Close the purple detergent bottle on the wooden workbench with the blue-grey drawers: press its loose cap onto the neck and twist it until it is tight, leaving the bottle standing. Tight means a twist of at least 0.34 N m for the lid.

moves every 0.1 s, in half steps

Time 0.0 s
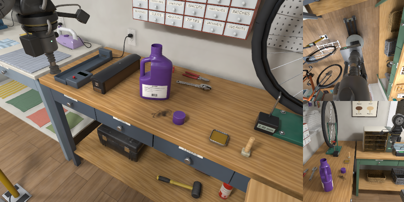C537 R444553349500600500585500448040e394549293

hold
B503500500
B511500500
B521500500
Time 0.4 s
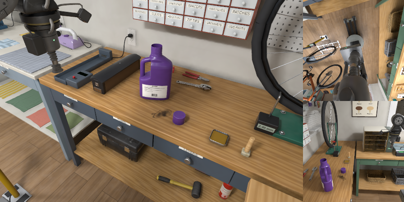C537 R445553351500600500585500448040e395549294

B532500500
B541500501
B549500501
B555500500
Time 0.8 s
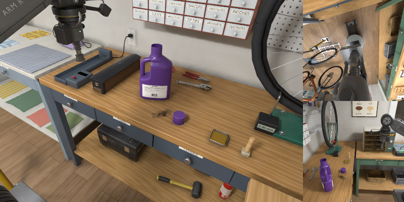C537 R455553367500600500585500448040e404549309

B560500500
B564500501
B566499501
B567499500
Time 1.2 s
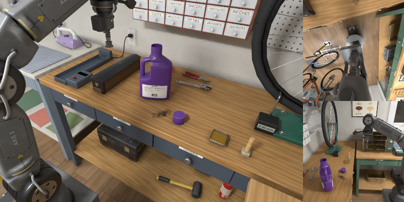C537 R470553392500600500585500448040e419549333

B565500500
B561500501
B555500501
B549500500
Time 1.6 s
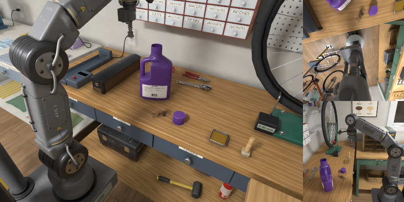C537 R484553415500600500585500448040e433549356

B541500500
B533500500
B523499500
hold
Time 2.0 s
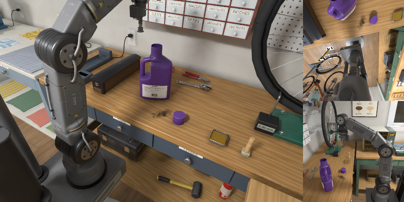C537 R491553426500600500585500448040e441549369

hold
hold
hold
hold
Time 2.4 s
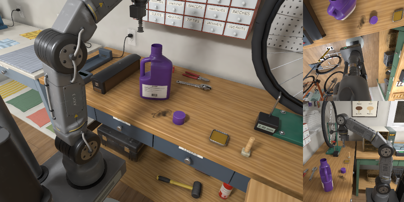C537 R491553425500600500585500448040e441549369

hold
hold
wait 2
R500502500e497492495
Re493482490
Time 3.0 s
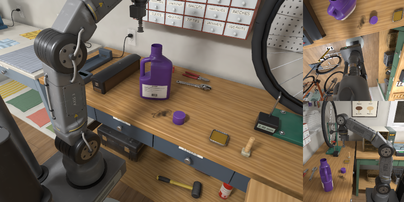C537 R491553425500600500585500448040e441548369

Re492476489
Re491472487
Re491468487
Re488464486
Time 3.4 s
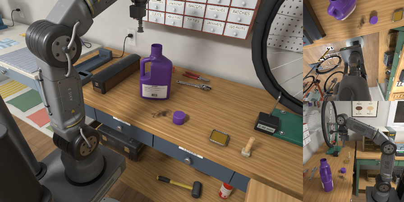C537 R491553425500600500585500448040e439542366

Re488462486
Re490460485
Re491460487
Re492460489
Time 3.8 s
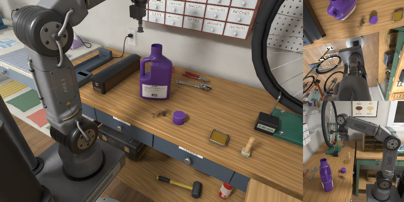C537 R491553425500600500585500448040e437533363

Re492460489
Re493460490
Re493462492
Re496466493
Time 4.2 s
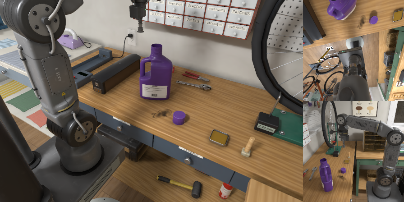C537 R491553425500600500585500448040e435525361

Re497470495
R500498500e497476495
Re498482496
R500498500
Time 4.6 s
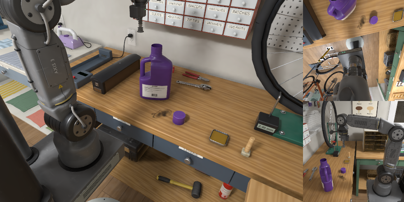C537 R491553425500600500585500448040e435519360

hold
hold
hold
R512514496500488500500
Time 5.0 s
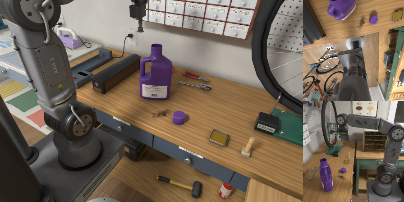C537 R491553425500600500586500449040e434519360

R523532492500474500500
R535548490500462500500
R545560487500452500500
R553570485500448500500
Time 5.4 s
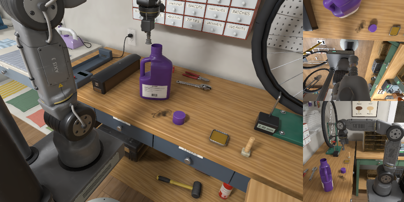C537 R499565422500600500598500478040e436519361

R557576483499448498500
R557578483499448498500
R557578483500448500500
R557580483500448500500
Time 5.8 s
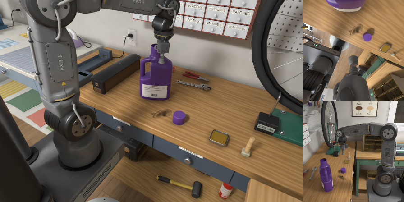C537 R512583419499600500598501518040e442519367

R557580483500448500500
R555580484502450499500
R555580484501448497500
R552582483499448498500
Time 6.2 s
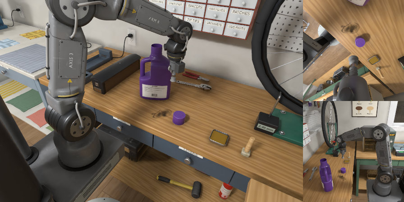C537 R525601415500600500584500554040e451521376

R549584485500448500500
R542586489502448499500
R534586491501450497500
R521576493499458498500
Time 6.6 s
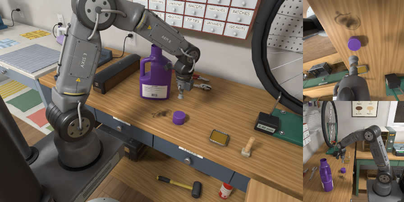C537 R533620413500600500558500582040e462526384

R512562496500468500500
R506544499502484499500
R502528499
R500514500
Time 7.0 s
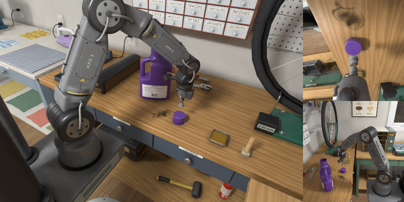C537 R534628413500600500549500587040e468529387

hold
hold
hold
R499524498
R499548498500500500460
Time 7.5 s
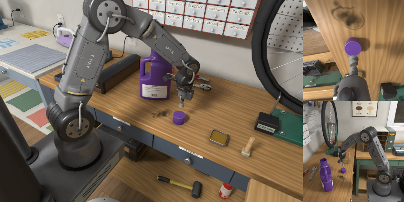C537 R534631413500600500549500587040e469529387

R500552500
R500542500
R500528500
R500518500
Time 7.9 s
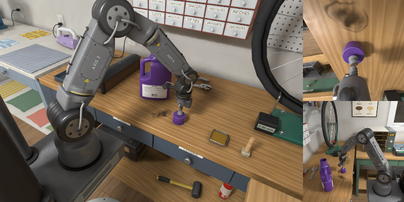C537 R534640413500600500549500587000e473532390

R500512500
R500510500
hold
hold
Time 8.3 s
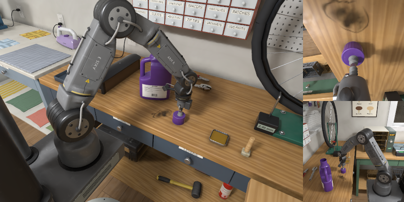C537 R535641412500600500549500587000e474533390

R498492501
R498474501
R499450503500494500500
R497432506500486500500
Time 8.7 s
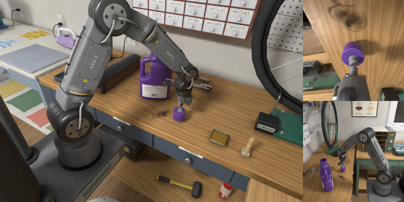C537 R534634413500600500546500589000e471531388

R492418515498480501500
R488408525498476501500
R485404531500474500500
R482404535500472500500
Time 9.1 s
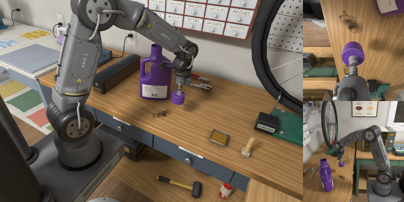C537 R531613419501600500529500596000e462526383

R482406535500472500500
R483408536500474500500
R483406536499474503500
R483406536499472503500
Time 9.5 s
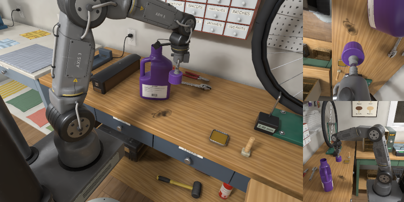C537 R527592426500600500508500600000e456523380

R483406536500472500500
R481406536500474500500
R480408538500474500500
R480414543500472500500
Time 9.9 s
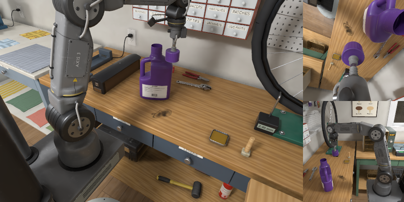C537 R523572435501600500487500599000e454523380

R474428557500472500500
R467446573501474502500
R461472583499474503500
R460494585500472500500
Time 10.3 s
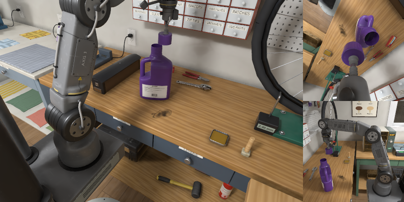C537 R515562451500600499467500594000e457525386

R464504576500474500500
R472508561500474500500
R482508542500478500500
R487504527502484499500
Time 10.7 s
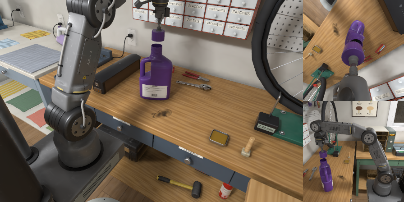C537 R509563463500600499451501587000e459527393

R493502513
hold
hold
hold
hold
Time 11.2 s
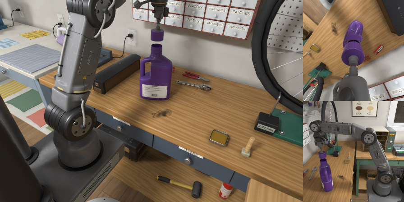C537 R509563464500600500449500586000e458528393

R500514500
R501528502
R501530502
R500528500
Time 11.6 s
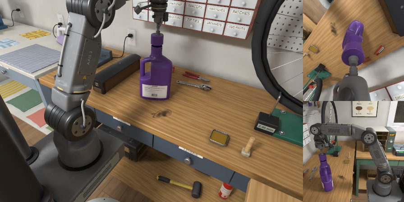C537 R509569464500600500449500586000e458527393

R499526498
R500528500
R500530500
R500528500
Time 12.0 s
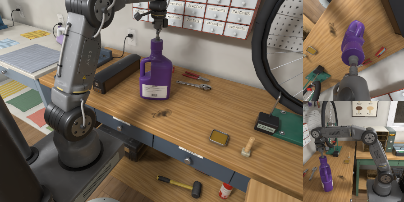C537 R509575464500600500449500586000e458527392

R500524500
R500522500
R500516500
R500512500
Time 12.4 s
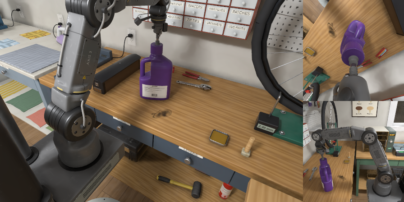C537 R509579464500600500449500586000e458527392

hold
hold
R502510499498516501500
R501514497500544500500
R501520497500570500500
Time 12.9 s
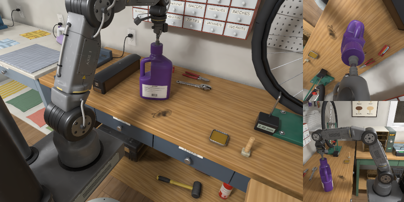C537 R509579464501600501462500593000e458527393

R502526499498592501500
R502528499498606501500
R501528497500610500500
R501530497500608500500
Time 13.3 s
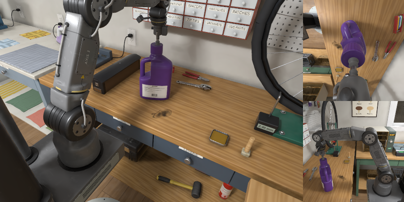C537 R509581463501600501536499593000e456527393

R500530500499608503500
R500532500499610503500
R500534500498610501500
R500536500498610501500
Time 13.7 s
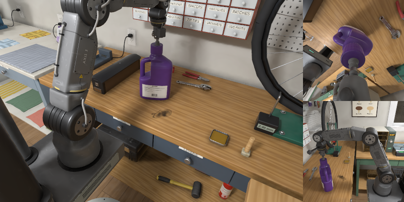C537 R508581463501600501592499538000e455527394

R500538500499610503500
R501538502499608503500
R501540502499608503500
R503540501499610503500
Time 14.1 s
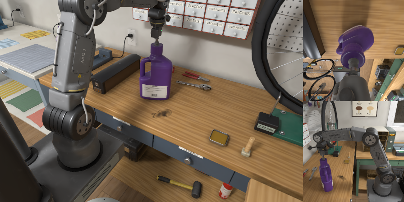C537 R508582463501600501591500459000e453527395

R503540501497610504500
R503540501497610504500
R503538501499610503500
R503538501498610501500
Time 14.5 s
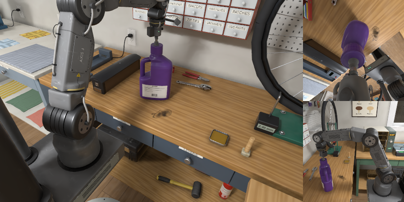C537 R507582463501600501532501405000e451527396

R504538500499610503500
R505538502499606503500
R505538502498598501500
R504540500498588501500
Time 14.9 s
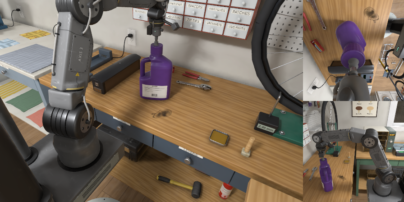C537 R507582464501600501464501407000e450528398

R504538500499578503500
R504540500499566503500
R504540500498556501500
R504538498498548501500
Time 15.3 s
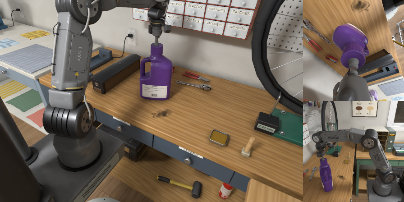C537 R508582464501600501419501442000e449528400

R502538499499538503500
R502540499498526501500
R500540500496514502500
hold
